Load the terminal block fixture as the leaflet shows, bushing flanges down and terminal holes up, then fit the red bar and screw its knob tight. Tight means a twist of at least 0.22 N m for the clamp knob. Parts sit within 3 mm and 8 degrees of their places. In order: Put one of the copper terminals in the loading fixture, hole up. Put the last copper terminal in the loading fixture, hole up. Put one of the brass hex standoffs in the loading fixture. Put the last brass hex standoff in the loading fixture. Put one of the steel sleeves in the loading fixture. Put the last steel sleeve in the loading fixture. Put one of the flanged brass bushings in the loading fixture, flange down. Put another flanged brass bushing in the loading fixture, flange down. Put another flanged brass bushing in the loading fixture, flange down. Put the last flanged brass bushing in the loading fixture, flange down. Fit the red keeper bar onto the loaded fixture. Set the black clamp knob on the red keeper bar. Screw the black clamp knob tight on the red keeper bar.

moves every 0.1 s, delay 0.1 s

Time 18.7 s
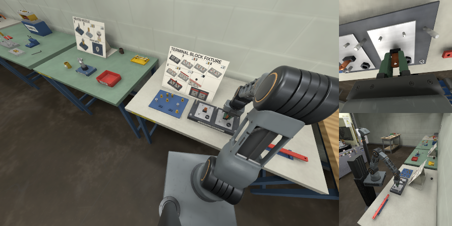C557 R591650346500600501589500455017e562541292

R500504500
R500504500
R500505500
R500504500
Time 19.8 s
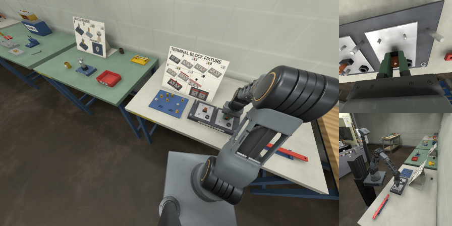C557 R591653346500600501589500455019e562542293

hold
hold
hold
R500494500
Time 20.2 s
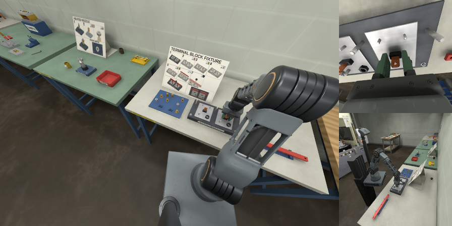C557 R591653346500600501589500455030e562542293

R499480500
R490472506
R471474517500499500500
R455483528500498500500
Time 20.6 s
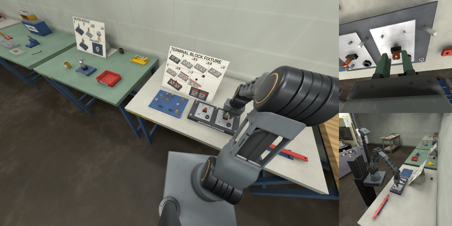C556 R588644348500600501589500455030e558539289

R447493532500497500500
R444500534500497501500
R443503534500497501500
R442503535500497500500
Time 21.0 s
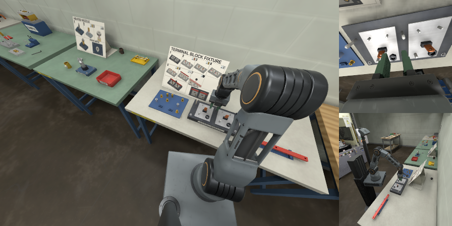C557 R565641362500600500591500459030e551541296

R442502535500497500500
R443502535500497501500
R443503535500497501500
R443503535501497501500
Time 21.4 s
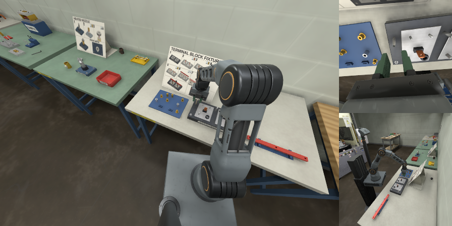C557 R541642377500600500593500463030e542548307

R442502535501497500500
R443502535500497500500
R443503535500497501500
R446507533501497501500
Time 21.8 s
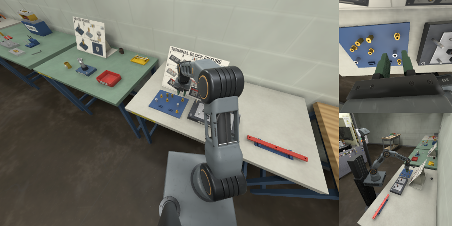C557 R517643392500600500594500467030e531559318

R454514528501497500500
R466521521
R482526512
R494523505
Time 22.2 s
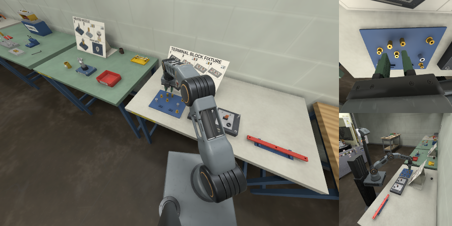C557 R499649403501600500595500470030e523574326

R500513501
hold
hold
hold
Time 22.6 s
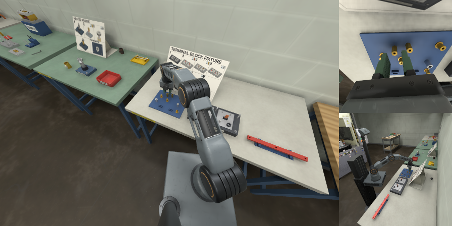C557 R498654403500600501595500470030e523575327

hold
R499508501500503500500
R498517501500507500500
R499520501
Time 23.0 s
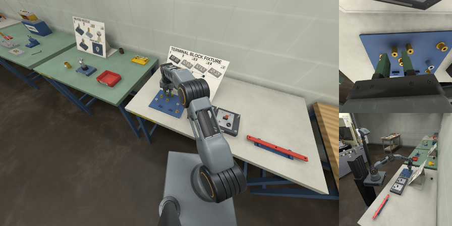C557 R498658404500600501594500466030e522577328

R500517500
R500510500
hold
hold
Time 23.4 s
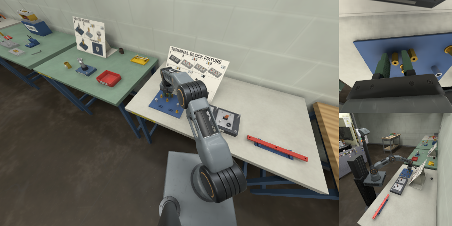C557 R498662404500600501593500464030e522580329

R500500500500500500470
R500500500
hold
hold
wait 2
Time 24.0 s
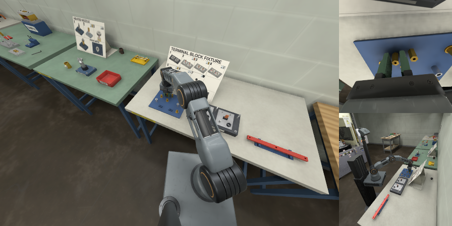C557 R498662404500600501593500464014e522580329

hold
hold
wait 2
R500485500
R502469499
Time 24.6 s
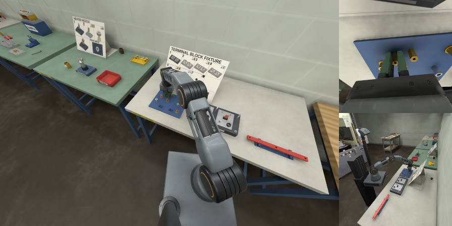C557 R498662404500600500593500464013e522579328

R508454494
R516450486500501500500
R531462475500502500500
R545481464499502500500
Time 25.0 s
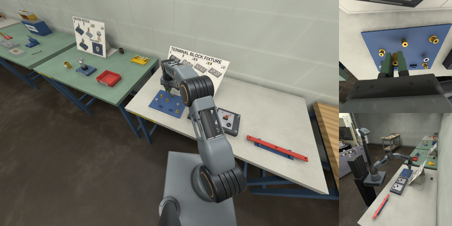C557 R503643400500600502593501464013e527563320

R551494459499502500500
R553498457499503500500
R553500457
R553501457499502500500
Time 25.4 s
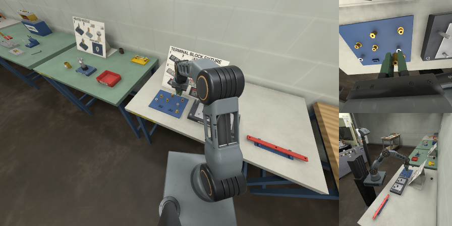C557 R524640382500600501592501460013e538548306

R553501457500503500500
R553500457
R553500457499502499500
R551502459499502499500
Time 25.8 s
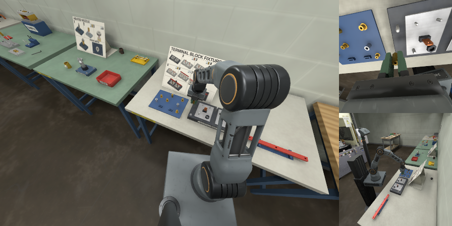C557 R546640363499600501590501457013e546539293

R542508466499502500500
R531515475
R518521487500501499500
R506523496
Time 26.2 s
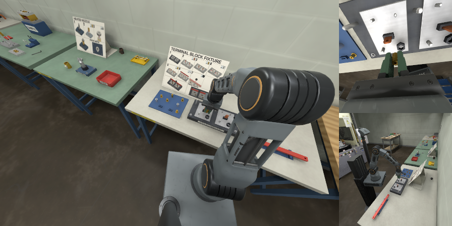C557 R562644350499600501589501455013e550538288

R501516499
R500506500
hold
hold
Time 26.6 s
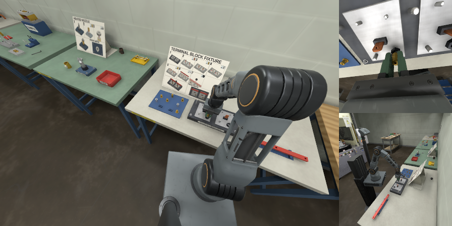C557 R563650350500600501589500455013e551539291

hold
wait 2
R500501500
R500503499
R500504499
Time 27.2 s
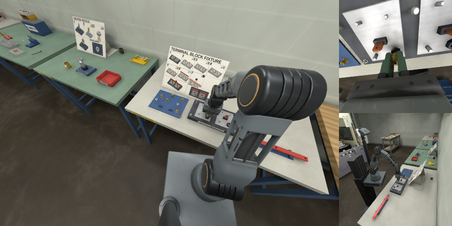C557 R563650349500600501589500455013e551539291

R500504499
R500505499
R500505500
R500505500
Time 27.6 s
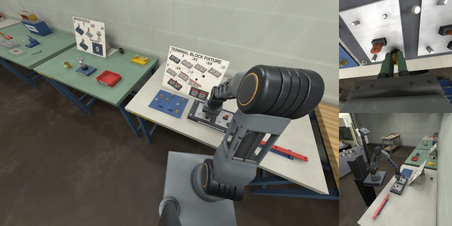C557 R563652349500600501589500455013e551540293

R500504500
R500504500
hold
hold
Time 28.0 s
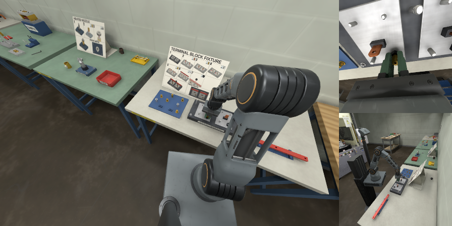C557 R563654349500600501589500455013e551540294

R500501500500500500517
hold
hold
hold
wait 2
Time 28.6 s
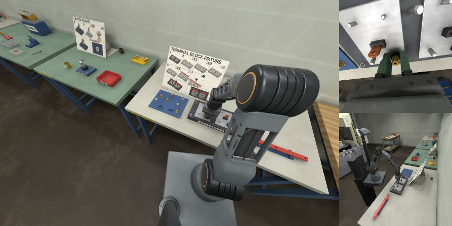C557 R563654349500600501589500455030e551540294

R500497501
R499486501
R495476504500499500500
R482475516500496500500
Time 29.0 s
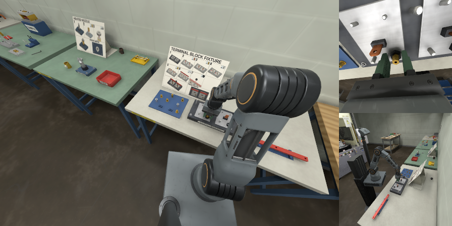C557 R562650349500600501589500455030e550539290

R467482530500492500500
R457491539500489500500
R454497542500488500500
R454500543500489500500
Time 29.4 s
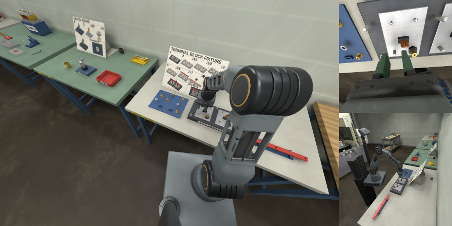C557 R548644363500600501594500467030e545542297

R453500543500489500500
R453500542500489501500
R453500543500488501500
R453501544500488500500
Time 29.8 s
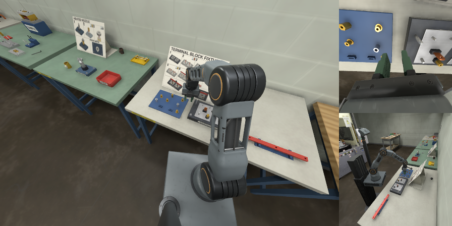C557 R528643381500600500598500483030e537551311

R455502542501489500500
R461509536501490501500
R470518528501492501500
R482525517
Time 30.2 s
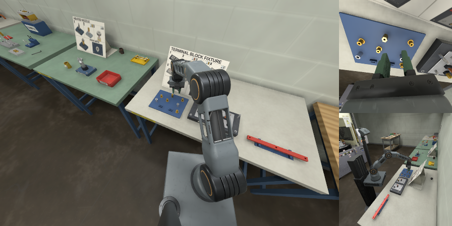C557 R511646398500600500600500498030e529566322

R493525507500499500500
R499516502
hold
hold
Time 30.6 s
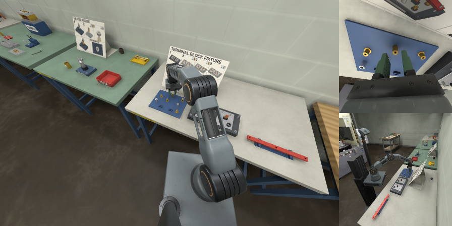C557 R507654401500600500600500500030e527571325

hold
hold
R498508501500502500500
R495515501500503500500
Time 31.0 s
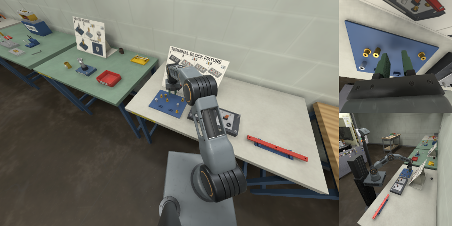C557 R507654401500600500600500500030e527571326

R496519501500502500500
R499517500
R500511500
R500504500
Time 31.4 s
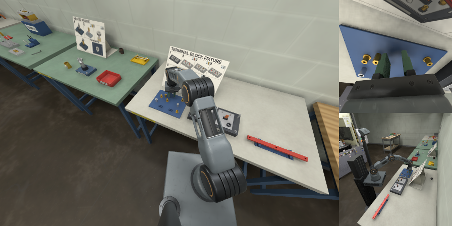C557 R506662401500600500600500497030e526575327

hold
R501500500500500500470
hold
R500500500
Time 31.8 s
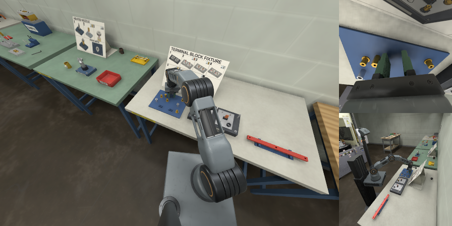C557 R506662401500600500600500497028e526575327

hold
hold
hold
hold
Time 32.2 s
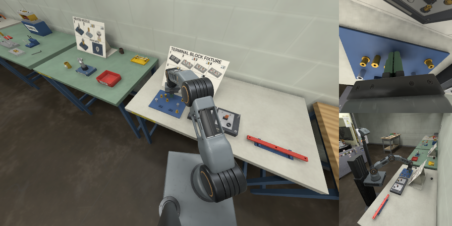C557 R506662401500600500600500497000e526575327

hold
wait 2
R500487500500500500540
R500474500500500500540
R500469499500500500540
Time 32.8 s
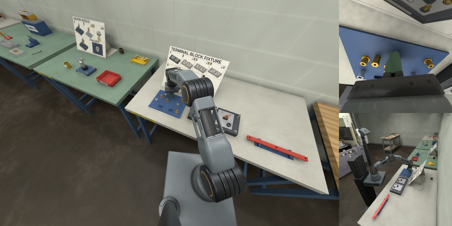C557 R506658401500600500600500497000e526572326

R501474499500500500540
R500485500500500500540
R500495500500500500540
R500500500500500500540
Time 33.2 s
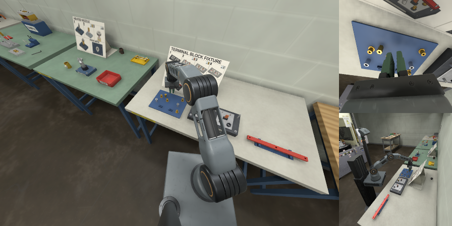C557 R506649401500600501600500497019e527569324

R500500500500500500540
R500500500500500500537
hold
hold
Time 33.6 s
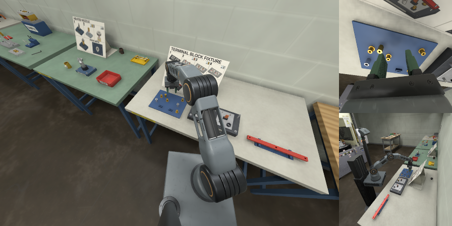C557 R506650401500600501600500497055e527569324

hold
R498501501500508500461
R495502501500516500500
R492503501500521500500
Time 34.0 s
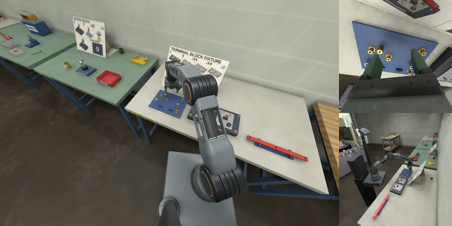C557 R505650402500600500599500490070e526570325

R491503500500524500500
R490504500500526500500
R490504501500525500500
R491504501500525500500
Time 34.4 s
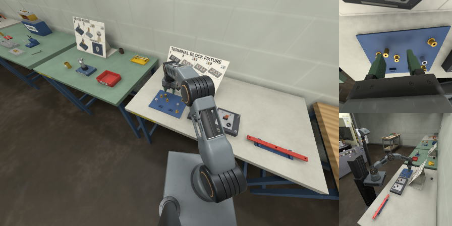C557 R501651402500600500589500455043e524572326

R492503500500525501500
R491503500501525501500
R491504501501525500500
R492504501500522500500
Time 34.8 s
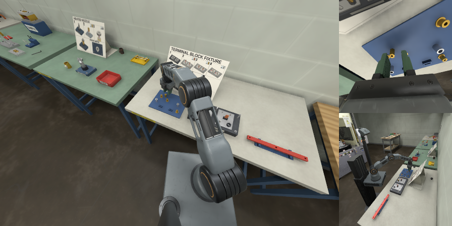C557 R497653402500600501566501425030e522574326

R494503500500517500500
R496501500500509500500
hold
hold
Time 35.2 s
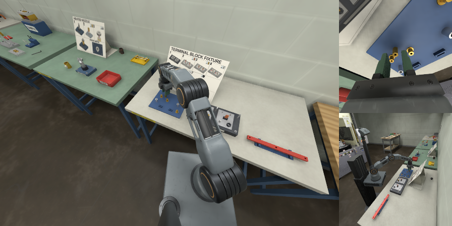C557 R495654402500600501550501413030e521576326

R501500500500500500500
hold
hold
R500508500500501500500
R500517500
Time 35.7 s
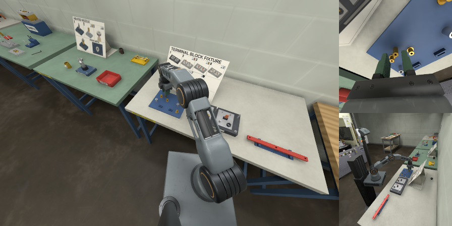C557 R495655402500600501549501413030e521576327

R500520500500501500500
R500516500
R500510499
hold
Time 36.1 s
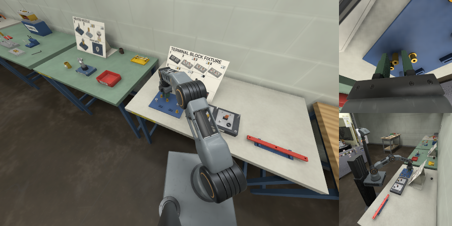C557 R495662402500600501548500413030e521579328

hold
R500499500500500500470
hold
hold
hold
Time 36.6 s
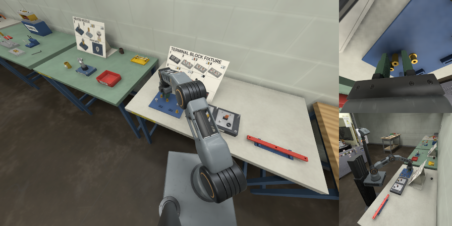C557 R495662402500600501548501413024e521579328

hold
hold
hold
hold
R500487500
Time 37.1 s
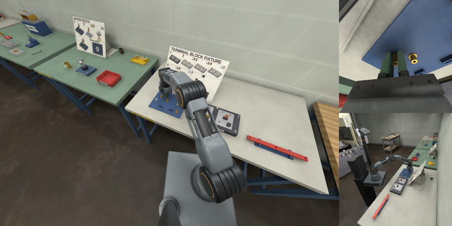C557 R495662402500600501548501413013e521579328

R501472500
R506456496
R514450490500499500500
R529462480499495500500
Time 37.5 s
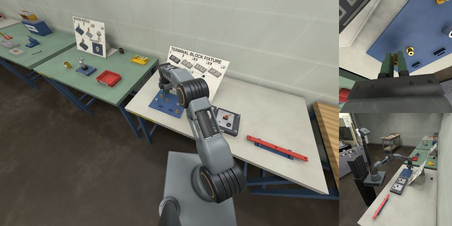C557 R497648401500600501549501413013e523569323

R544479471499491500500
R552492466499490500500
R553498464500491500500
R554501463500491500500
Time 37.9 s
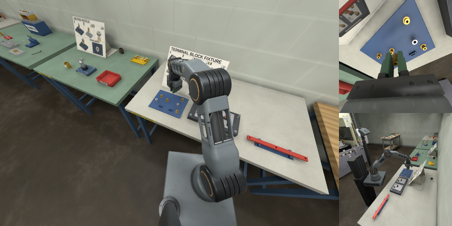C557 R515640389499600501559501419013e534552311

R554501464499491499500
R554501464499491499500
R553501464499490500500
R553500464499490500500
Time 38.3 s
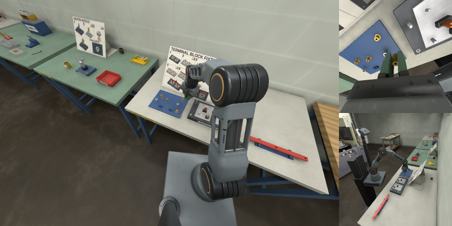C557 R538640373499600501569501428013e543543300

R554501464500491499500
R554501464500491499500
R554501464499491499500
R554500464499491500500
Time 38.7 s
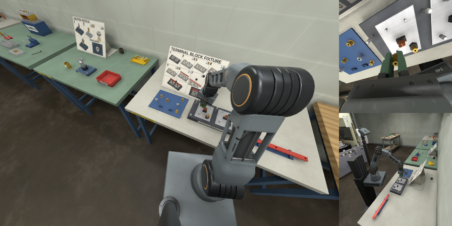C557 R560640357499600501578501438013e550538289

R554501464499491500500
R553501465500490499500
R551502466500491499500
R542508472499493499500
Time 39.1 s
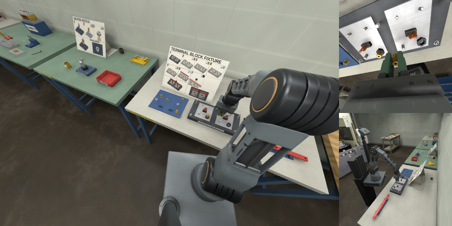C557 R583640342499600501586501449013e555536281

R530516480499495499500
R516522490
R506523497500499500500
R501515500
